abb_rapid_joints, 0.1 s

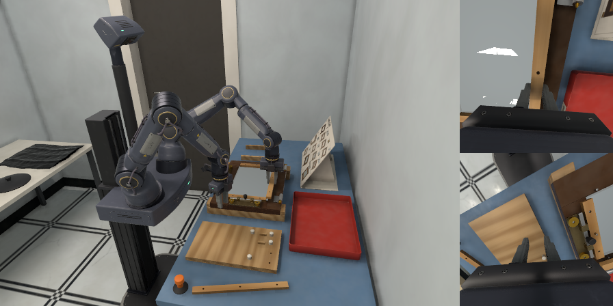R joints -16 39 6 116 -39 38 76, 385 -79 143, 1 0 -100, 36 93 0, 31. L joints 13 58 25 78 -50 59 -58, 569 182 106, 0 0 -100, 100 -1 0, 23. Torso joints 595. Base. Camera 692 -1090 907, -22 87 -45, 97 22 -5
T_ROB_R: MoveAbsJ [-15.8,39.4,6.2,116.4,-39.5,38.0,76.0], vmax, fine, tool0;
T_ROB_R: g_MoveTo 30.7;
T_ROB_L: MoveAbsJ [13.0,58.1,24.7,77.6,-49.9,58.8,-58.2], vmax, fine, tool0;
T_ROB_L: g_MoveTo 22.9;
Set_torso [595.1];
Set_base [0.0,0.0,0.0];

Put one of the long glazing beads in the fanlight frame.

T_ROB_L: MoveAbsJ [13.0,58.6,24.4,77.6,-50.2,58.3,-58.0], vmax, fine, tool0;
T_ROB_L: g_MoveTo 10.9;
